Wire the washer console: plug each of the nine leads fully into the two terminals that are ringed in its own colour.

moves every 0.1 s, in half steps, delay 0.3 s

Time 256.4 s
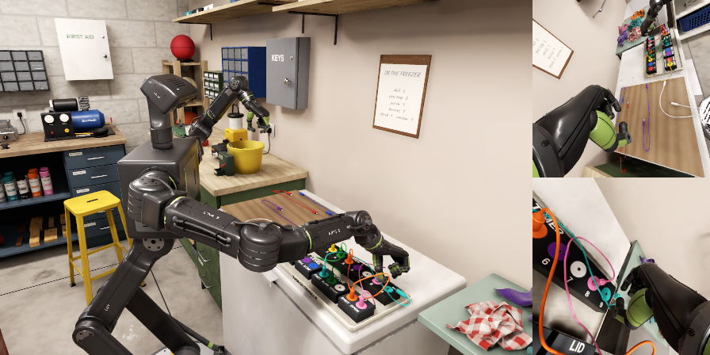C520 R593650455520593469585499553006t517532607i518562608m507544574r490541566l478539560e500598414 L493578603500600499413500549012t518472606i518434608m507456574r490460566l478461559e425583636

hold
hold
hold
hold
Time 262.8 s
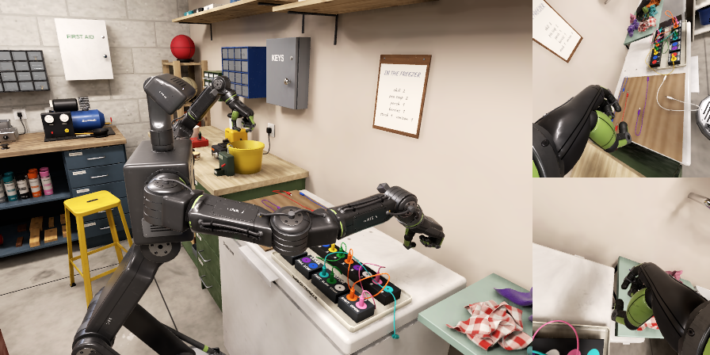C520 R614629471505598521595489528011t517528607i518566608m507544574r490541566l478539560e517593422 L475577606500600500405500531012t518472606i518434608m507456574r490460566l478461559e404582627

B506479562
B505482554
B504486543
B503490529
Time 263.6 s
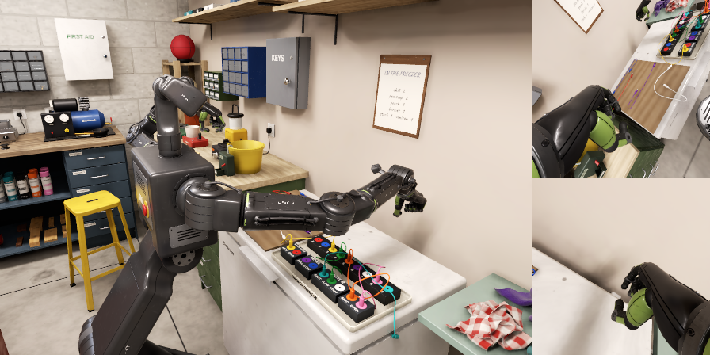C520 R620629521498598521581489558011t517528607i518566608m507544574r490541566l478539560e546593445 L445577603500600500400500499012t518472606i518434608m507456574r490460566l478461559e369582598

hold
hold
R498498493
R491498474502500501500
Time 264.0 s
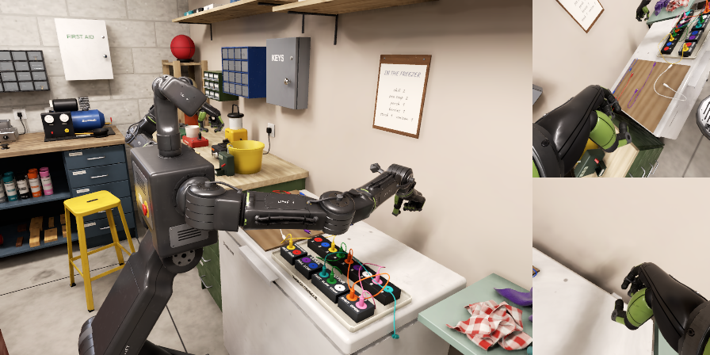C520 R620628522498598521581489558011t517528607i518566608m507544574r490541566l478539560e546593445 L444578604500600500400500498012t518472606i518434608m507456574r490460566l478461559e368582598

R485500447502502504500
R477500419503502505500
R470500403505502507500
R467502395505502507500
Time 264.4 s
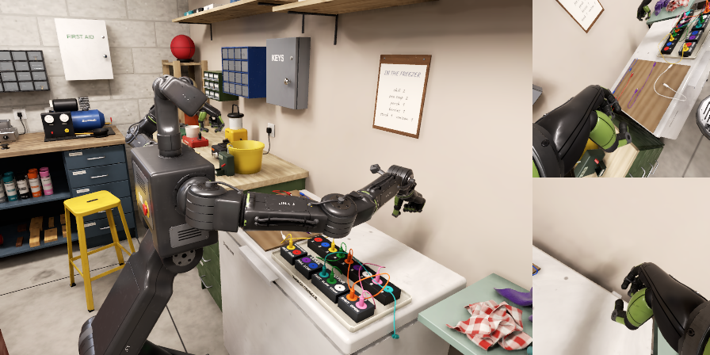C520 R619629518497598522581490557011t517528607i518566608m507544574r490541566l478539560e547593442 L444578604500600499400500498012t518472606i518434608m507456574r490460566l478461559e368582598

R467502395503502508500
R468502396503502508500
R467500397503502508500e465492406
R467500397503502508500
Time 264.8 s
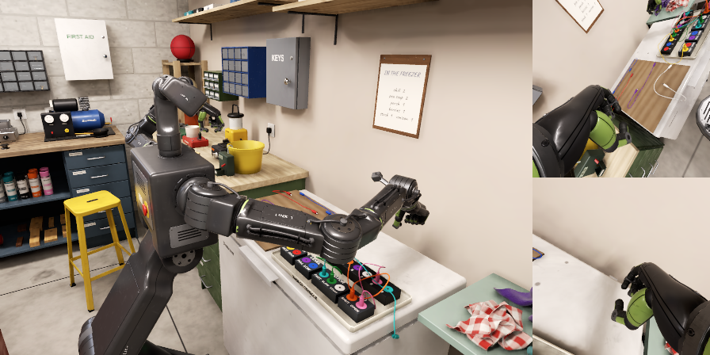C520 R613629498494597524583492556011t517528607i518566608m507544574r490541566l478539560e545596420 L444577603500600500400500498012t518472606i518434608m507456574r490460566l478461559e368582598

R468500396503502508500
R468502396503502508500
R467506397503502508500
R469518402503502508500
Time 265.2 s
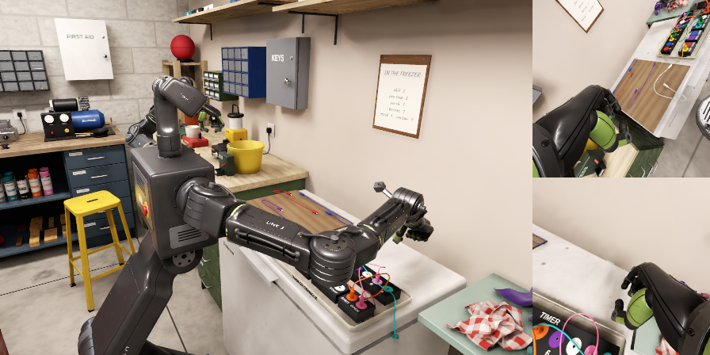C520 R605630475489596527584495554011t517528607i518566608m507544574r490541566l478539560e537595399 L444578603500600500400500498012t518472606i518434608m507456574r490460566l478461559e368583598

R472534410505504507500
R478562434505502507500
R485584456503502505500
R491582471502502504500
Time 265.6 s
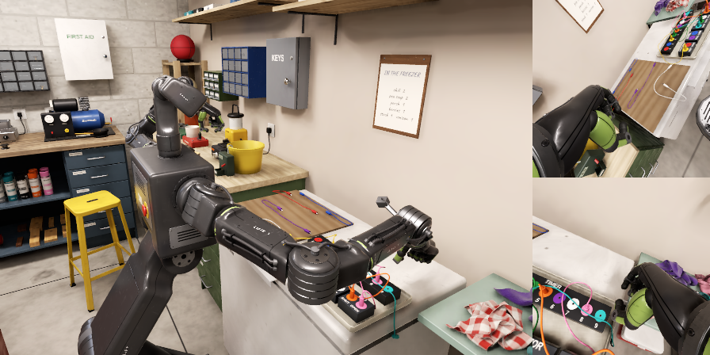C520 R599633454484594530585498552011t517528607i518566608m507544574r490541566l478539560e526593383 L444577603500600500400500498012t518472606i518434608m507456574r490460566l478461559e368583598

R494566482
R496544489
R495526493
hold
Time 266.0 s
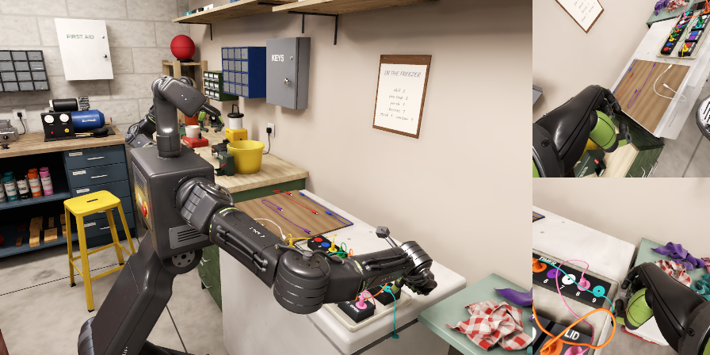C520 R596650445481593533586500551011t517528607i518566608m507544574r490541566l478539560e520593378 L444577603500600500400500498012t518472606i518434608m507456574r490460566l478461559e368583598

hold
R500498500
hold
R499500502
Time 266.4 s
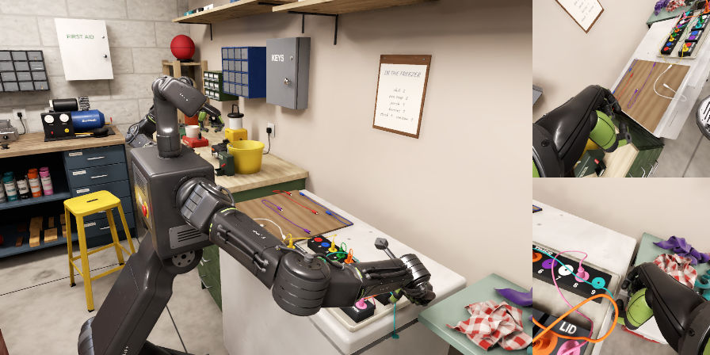C520 R595655443481593533586500551011t517528607i518566608m507544574r490541566l478539560e520594378 L444577603500600500400500498012t518472606i518434608m507456574r490460566l478461559e368583598

R498506509
R497514513500498500500
R495518515
R495520515
R495520515
R495520512
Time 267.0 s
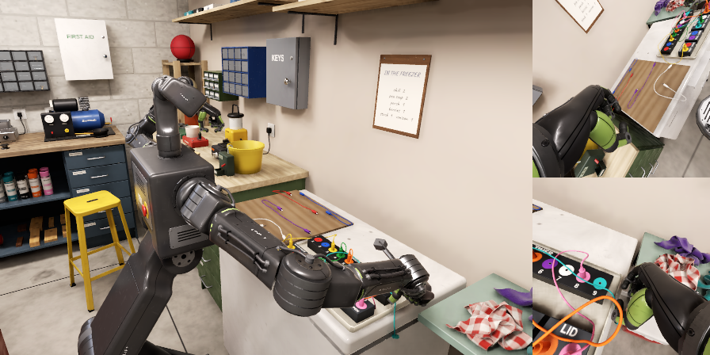C520 R595657445481593533586500551011t517528607i518566608m507544574r490541566l478539560e521595379 L444577603500600500400500498012t518472606i518434608m507456574r490460566l478461559e368583598

R496516507
R496510505
hold
hold
